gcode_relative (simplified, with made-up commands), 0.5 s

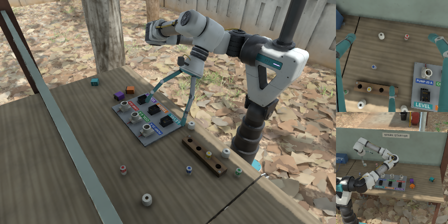R 543 -60 290, 58 9 -81, -27 -92 -29, 175, tips 0 -96 200, 83 48 200, -83 48 200. Base. Camera 897 378 775, -46 -60 -65, -80 60 1

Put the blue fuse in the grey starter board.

G91 G1 X-0.5 Y0.7 Z-44.3 A0.4 B0.5 C0.0 S174.9
